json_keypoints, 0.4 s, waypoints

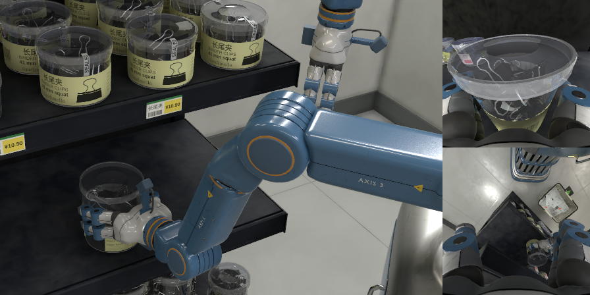R 345 -158 1099, 0 0 -100, 0 100 0, 115, tips 0 -72 116, 15 70 117, -15 70 117. L 667 -6 849, 83 -53 -18, -54 -84 0, 99, tips 0 60 117, 15 -62 119, -15 -60 119. Camera 243 987 1689, 20 -82 -54, -96 -28 7
{"right": {"points": [344.9, -157.5, 1218.7, 344.8, -224.8, 1098.7, 344.8, -90.2, 1098.7], "thumb": [0.0, -71.6, 115.8], "index": [15.3, 70.4, 117.4], "middle": [-15.3, 70.4, 117.4]}, "left": {"points": [567.3, 57.2, 869.9, 635.2, -56.2, 848.5, 698.9, 44.1, 848.9], "thumb": [0.0, 60.3, 117.1], "index": [15.1, -61.7, 119.1], "middle": [-15.4, -60.2, 119.0]}}

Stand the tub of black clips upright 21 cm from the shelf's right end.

{"right": {"points": [344.8, -157.6, 1218.7, 344.8, -224.9, 1098.7, 344.7, -90.3, 1098.7]}, "left": {"points": [567.0, 56.8, 880.1, 639.2, -50.0, 858.9, 694.5, 37.3, 859.3], "thumb": [0.0, 44.5, 118.6], "index": [15.2, -48.2, 120.8], "middle": [-15.4, -47.6, 120.5]}}
